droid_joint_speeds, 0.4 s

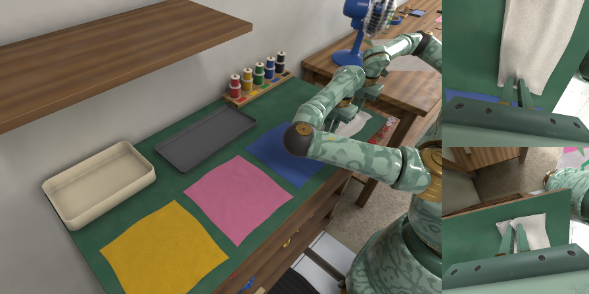R joints 121 31 -88 117 -119 114 -41, 486 -92 814, 0 -1 -100, -100 0 0, 7. L joints 114 31 -79 118 138 -124 41, 486 94 815, 1 0 -100, -100 1 -1, 11. Torso joints 92. Base. Camera 180 906 1480, 53 -49 -69, -68 -73 0

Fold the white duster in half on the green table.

[0.00, 0.00, 0.01, 0.03, 0.00, 0.00, 0.03, 0.98, -0.01, 0.01, 0.00, 0.02, 0.00, 0.01, 0.00, 0.97, 0.000, 0.000, 0.000, 0.000]
